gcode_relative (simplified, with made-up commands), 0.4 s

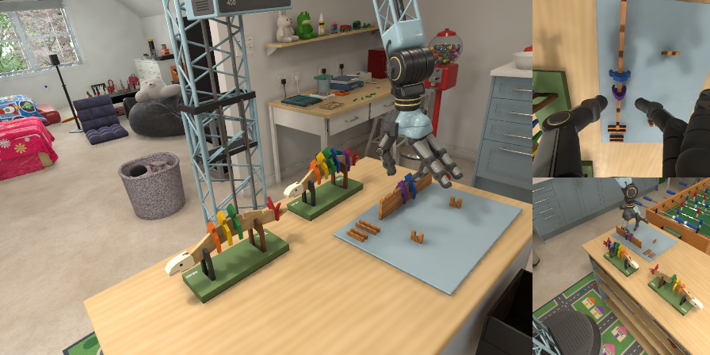R 799 -1 118, 4 0 -100, 100 -1 4, 47, tips 0 -36 176, 30 124 157, 0 34 178, -30 125 157. Camera 1201 -792 542, -71 55 -44, 65 75 -10

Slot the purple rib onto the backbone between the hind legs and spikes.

G91 G1 X-1.0 Y0.1 Z-20.7 A0.0 B0.0 C0.0 S47.1
